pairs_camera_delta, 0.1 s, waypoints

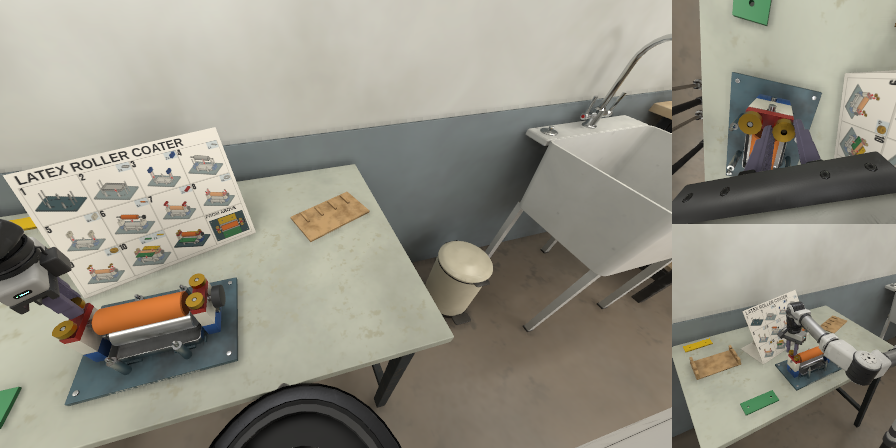R -475 143 480, 0 70 71, -65 -54 53, 28. Base. Head -15 45. Camera 579, 0 -71 -71

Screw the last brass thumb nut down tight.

position x=+0 y=+1 z=+0 rotation rx=-0.1 ry=+38.0 rz=+37.7 grip=-10 | base forward=-1 left=+0 turn_left=+0.0
